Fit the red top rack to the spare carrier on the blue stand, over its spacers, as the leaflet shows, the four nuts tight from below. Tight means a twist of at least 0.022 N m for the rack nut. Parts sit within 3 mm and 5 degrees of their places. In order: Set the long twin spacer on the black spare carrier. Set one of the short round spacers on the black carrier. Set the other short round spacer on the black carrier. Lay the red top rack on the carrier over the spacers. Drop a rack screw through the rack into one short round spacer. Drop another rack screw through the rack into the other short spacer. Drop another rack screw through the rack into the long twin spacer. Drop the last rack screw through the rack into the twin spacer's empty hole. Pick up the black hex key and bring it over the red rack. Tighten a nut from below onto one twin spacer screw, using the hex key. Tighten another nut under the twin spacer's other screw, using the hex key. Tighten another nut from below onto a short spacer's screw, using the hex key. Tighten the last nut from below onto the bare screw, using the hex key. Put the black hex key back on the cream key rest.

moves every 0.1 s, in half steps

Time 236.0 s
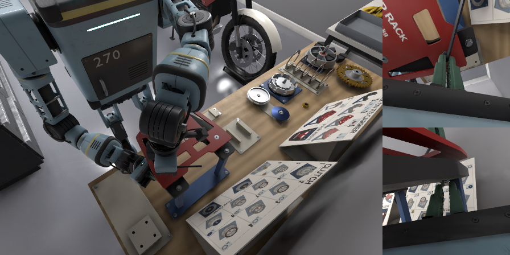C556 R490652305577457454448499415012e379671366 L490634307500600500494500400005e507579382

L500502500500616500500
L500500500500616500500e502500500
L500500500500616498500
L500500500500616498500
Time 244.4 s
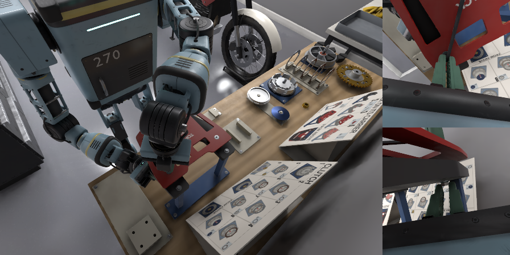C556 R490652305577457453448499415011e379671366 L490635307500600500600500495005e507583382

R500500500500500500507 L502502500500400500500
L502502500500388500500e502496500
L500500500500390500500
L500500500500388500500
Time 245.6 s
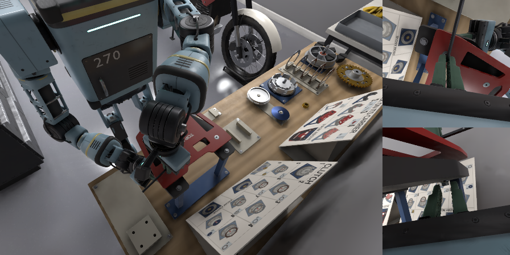C556 R490652305577457453448499415018e379671366 L490635307500600500420500560005e508581382

L498500500500386502500e500494500
L500500500500384502500
L498500500500384500500
L498500500500384500500
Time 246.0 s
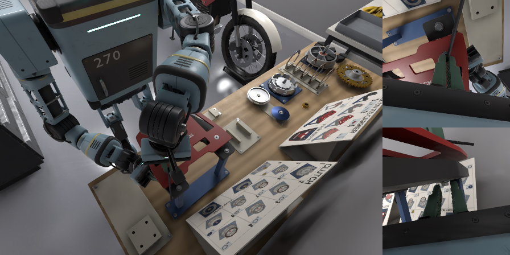C556 R490652305577457453448499415018e379672366 L490635307500600500403500476005e508581382

L500500500500382502500e496494501
L500500498500384502500
L500500500500384500500
L500504500500384500500e500496500
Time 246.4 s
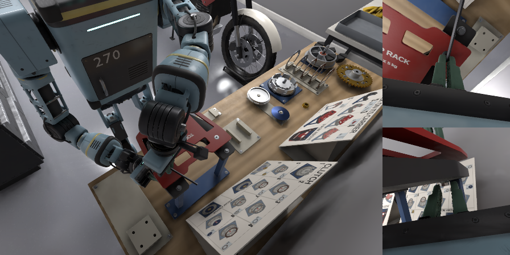C556 R490652305577457453448499415018e379671366 L490635307500600500458500409005e507580382

L500502498500384502500
L500500498500384502500
L500500500500384500500
L500502500500384500500e500490502
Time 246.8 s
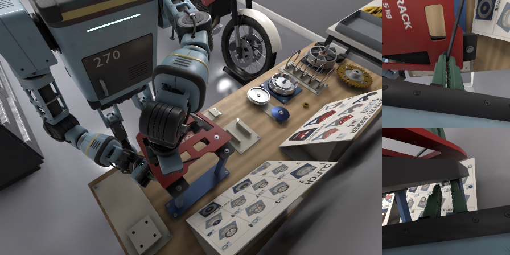C556 R490652305577457453448499415018e379671366 L490635307500600500543500410005e506580382

L502502500500382500500
L500500500500410500500
L500500500500458500500
hold
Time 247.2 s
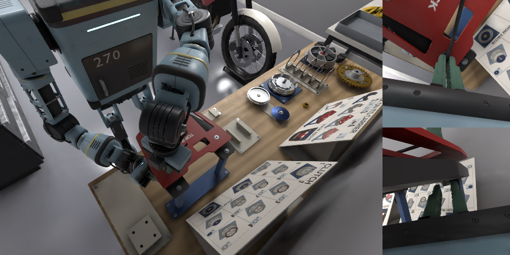C556 R490652305577457453448499415018e379671366 L490635307500600500583500444005e506578382

hold
R500500500500500500482 L500500500500500500500
hold
hold
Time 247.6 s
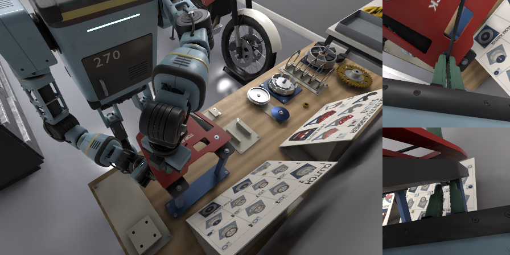C556 R490652305577457453448499415013e379671366 L490635307500600500583500444005e506578382

hold
L500500500500508500500
L500500500500548500500
L500500500500592500500
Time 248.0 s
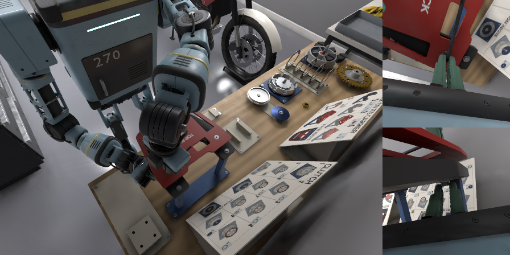C556 R490652305577457453448499415013e379671366 L490635307500600500565500424005e506579382

L500500500500612500500e502500500
L500500500500616500500
R500500500 L500500500500616498500
L500500500500616500500
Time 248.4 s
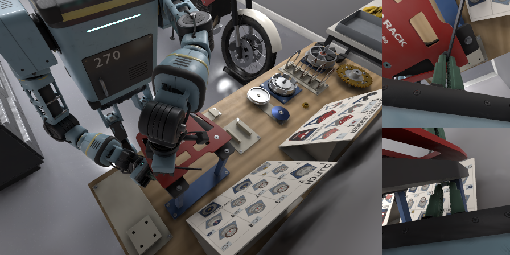C556 R490652305577457453448499415013e379672366 L490635307500600500483500401005e507580382

L500502500500616500500e500500502
L500502500500616500500
L500500500500616498500
R500500500 L500502500500616500500
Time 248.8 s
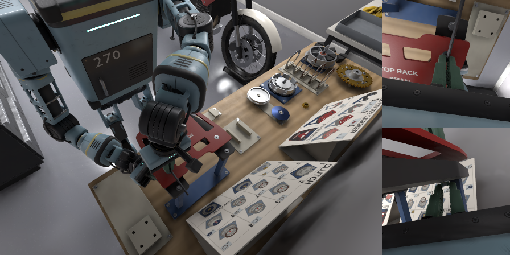C556 R490652305577457453448499415013e379671366 L490635307500600500413500451005e507580382

L500500500500616500500e504500501
L500500500500618500500
L500500500500616498500
L500500500500616500500
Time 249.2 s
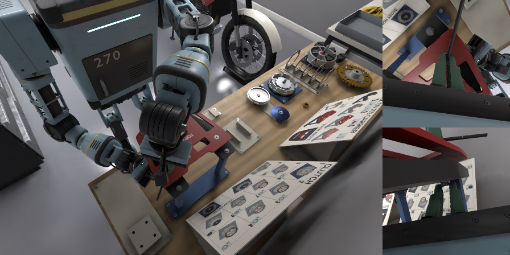C556 R490652305577457453448499415013e379672366 L490635307500600500407500537005e508581382

L500500500500616500500e500500502
L500502500500616500500
L500500500500614498500
L500500500500612498500e500500500
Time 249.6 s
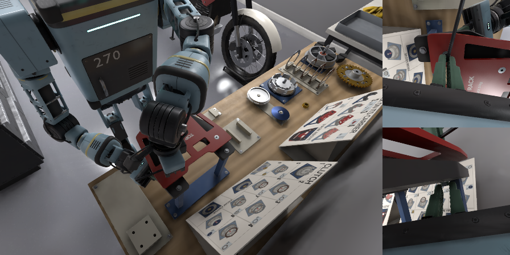C556 R490652305577457453448499415013e379671366 L490635307500600500469500595005e508582382

L500500500500610500500
L500500500500610500500
L500500500500610500500
L500500500500612500500e498498500
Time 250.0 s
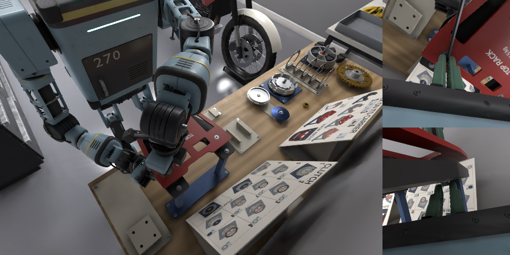C556 R490652305577457453448499415013e379671366 L490635307500600500550500586005e508583382

L500500500500612498500
L500500500500612498500
R500498502500488500500 L500500500500612500500
R502498502500472498500 L500500498500614500500e498498500
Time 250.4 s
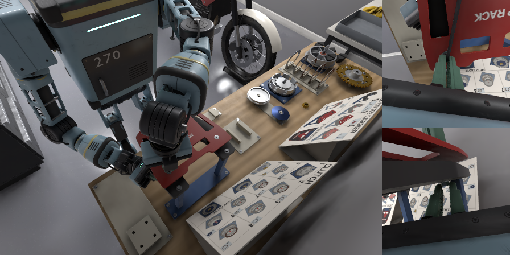C556 R490652305580457458454499411013e378671363 L490635307500600500598500518005e507583382

R503498504500462498500 L500500498500584500500
R503498504500460500500 L500500500500538500500
R503498504500460500500 L500500500
R503496504498460500500
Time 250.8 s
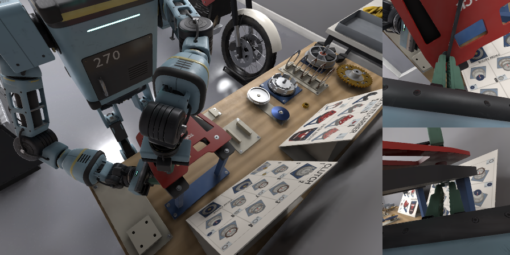C556 R490652305589457484482499402011e371661341 L490635307500600501600500490005e507583382

R502498502498462500500 L500500500498500500500
R500496502500462500500
R502496502500464500500
R502496502500464500500
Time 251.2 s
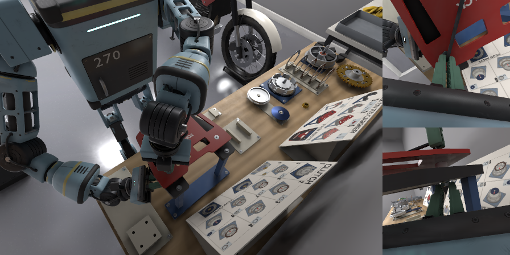C556 R490652305590457510511499401011e372651326 L490635307500600500600500490005e508583382

R500496502500468500500
R500496502500472500500
R500496502500476498500
R500496500500480498500
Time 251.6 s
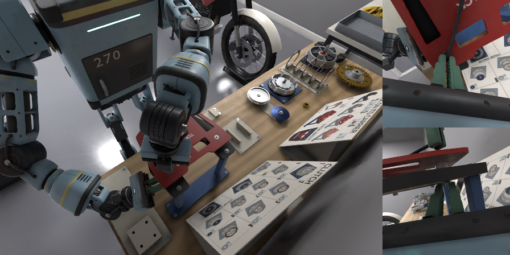C556 R490652306586457528531499405011e378645319 L490635307500600500600500490005e508583382

R500496500500488500500
hold
hold
R500496500500500498510
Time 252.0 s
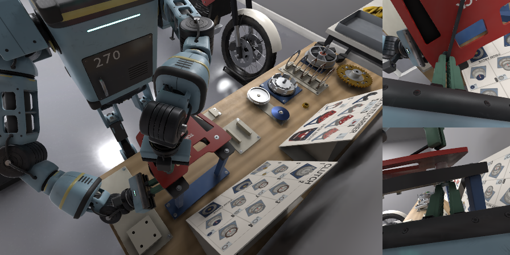C556 R490652306585458532534499406012e380644318 L490635307500600500600500490005e508583382

R500498500
hold
hold
R502502502500506500500
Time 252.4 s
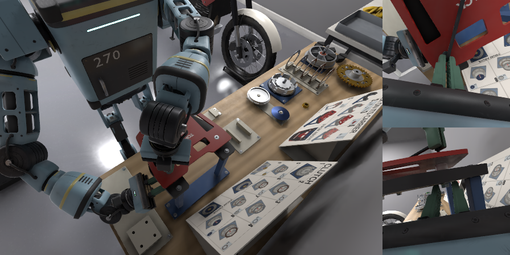C556 R490651305585457531534499406021e380644318 L490635307500600500600500490005e508583382

R502504500500526500500
R500504498502548500500
R500502500502562500500
R500500500500568500500
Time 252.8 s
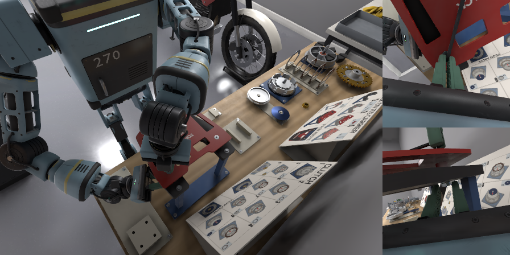C556 R491652306590457498497499400021e372652327 L490635307500600500600500490005e508583382

R500500498500570500500
R499500496500568500500
R497502494502564502500
R497502494502558500500
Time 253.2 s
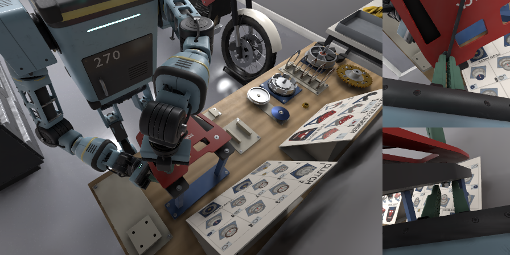C556 R490652305579457456451499413021e376669359 L490635307500600500600500490005e508583382

R498502498500546500500
R500502500500532500500
R500502500502516500500
R500502500502506500479
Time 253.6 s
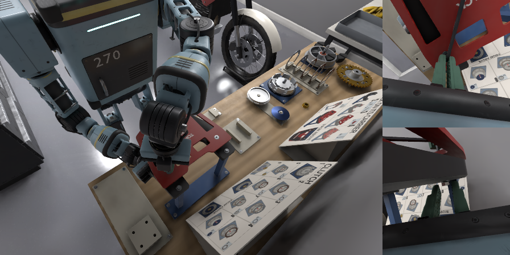C556 R490652305569457441435499424021e387673377 L490635307500600500600500490005e508583382

hold
hold
hold
R500500500500494500500
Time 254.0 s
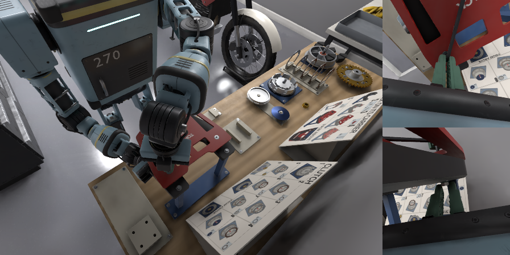C556 R490652305569457441435499424011e387673378 L490635307500600500600500490005e508583382

R502498502500478500500
R502498502500464500500
R502498502500456500500
R503498504498456498500
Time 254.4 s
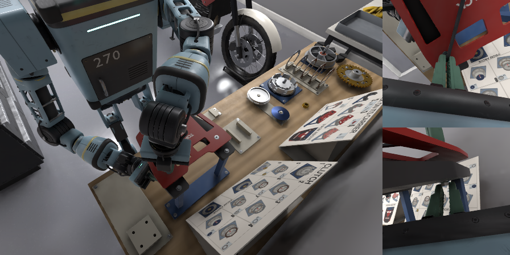C556 R490652305582457462457499410011e376670361 L490635307500600500600500490005e508583382

R503498504498456498500 L500500500500500500500
R503498504500456500500
R503498504500458502500
R503498504500458500500
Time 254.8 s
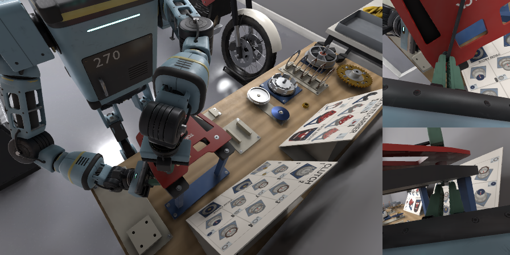C556 R490652305590457490488499401011e370659337 L490635307500600500600500490005e507583382

R502498502500460500500
R500498502498462500500
R500498502498466500500
R500498502500472500500
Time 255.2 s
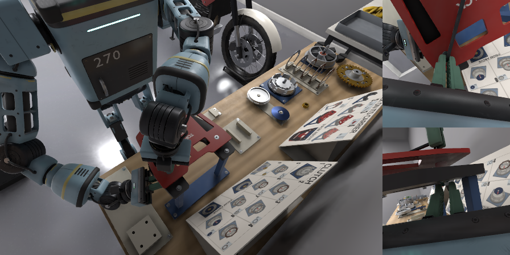C556 R490652305589457515516498401011e373649324 L490635307500600500600500490005e507583382

R500498502500478500500
R500498502500482500500
hold
R500498502500496500500
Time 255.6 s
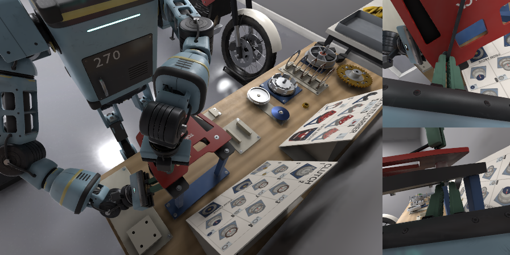C556 R490652305587457524526499403011e377645320 L490635307500600500600500490005e507583382

hold
hold
R500498500500488500500
R500498502500476500500
R500498502500472498500
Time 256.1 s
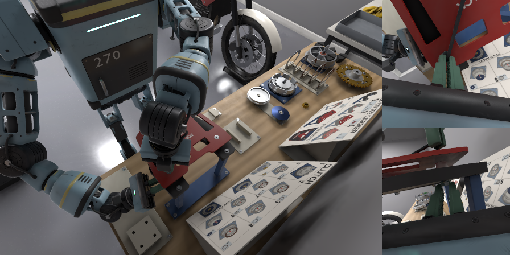C556 R490652306585458532534499406011e380644318 L490635307500600500600500490005e507583382

R500498502500472498500
R500498500500474500500
R500498500500478500500
R500498500500482500500
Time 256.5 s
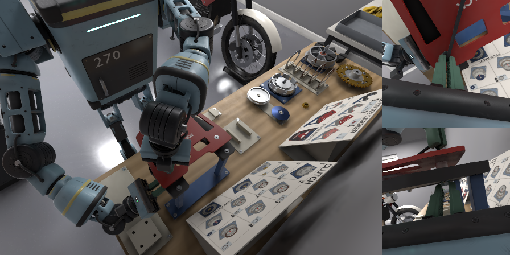C556 R490652306577457548552498414012e389640316 L490635307500600500600500490005e507583382

R500498500500486500500
R500498500500492500500
hold
hold
hold
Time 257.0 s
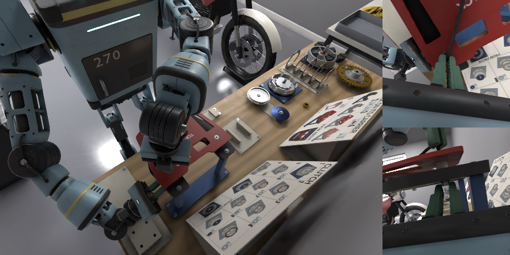C556 R490652306574458552557498418012e393639316 L490635307500600500600500490005e507583382

hold
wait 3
R502498500502498500514 L500498500500506500500
R500500500500500502500 L500496500500510500500
R492512497492502511500 L500492500500508500500
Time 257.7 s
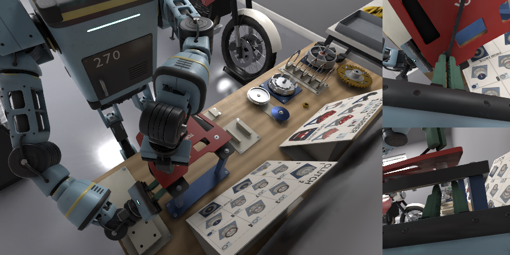C556 R490651305574458552557498418026e393639316 L490635307500600500599500486005e507583382

R477526497483504521500 L500488500500502500500
R462522501472514518500e414470476 L500486500500496500500
R449514507461526512500 L500488500500490500500
R437512511455534509500 L500500502500474500500
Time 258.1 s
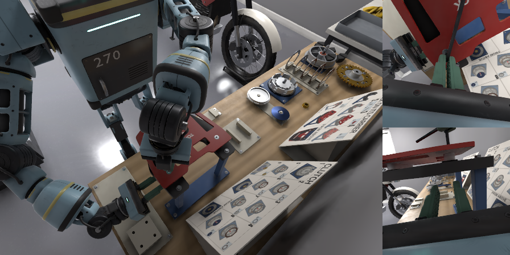C556 R482656306584478550548488413026e376634311 L490632307500600500599500489005e507582382

R431508512450538505500 L500502502500442500500
R431500512444538502500 L500500500500416500500
R439486513435532495500 L500498500500406500500e496494501
R453472511428524490503 L500498502500404500500
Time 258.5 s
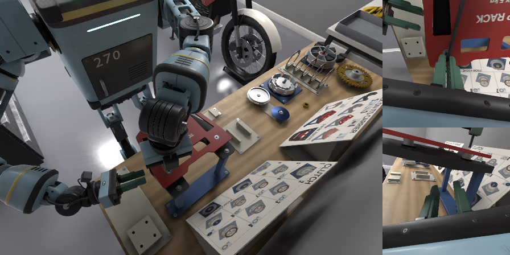C556 R468656308595497530524450417026e349628315 L490633307500600500590500544005e507582382

R469460507421516485500 L502498502500406500500
R481452507417510482503 L500500502500406502500e502496498
R489442506412504478500 L500488500500400502500
R493440507410500477500 L507476509500402502500
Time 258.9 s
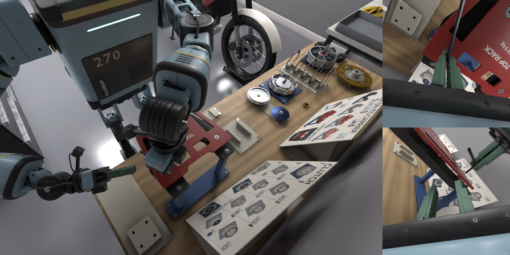C556 R462645310597501522509408463032e338623319 L491632307500600500537500593005e507580382

R501440510410500477500 L531472536500428500500e561478528
R510442515410500477504 L555472563500454500500e598472549
R523444521411496474500 L563472574502464502500e599476558
R536448525413494474500 L563474574502466502500e587482560
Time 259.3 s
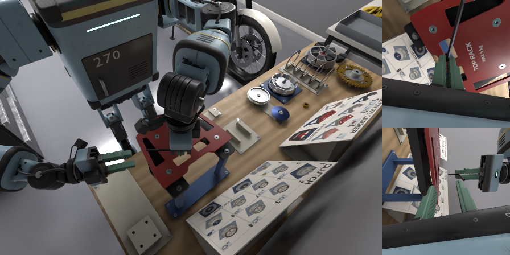C556 R465632313597499524492405531036e338623319 L500625318500600500494500600005e525575391

R551450529413494472500 L561474572502466502500e580482563
R564452535413492470500 L561470572502466500500e570480567
R575458542415490472500 L563474574502466500500e565484570
R579458543415490472500 L554474563500470502500
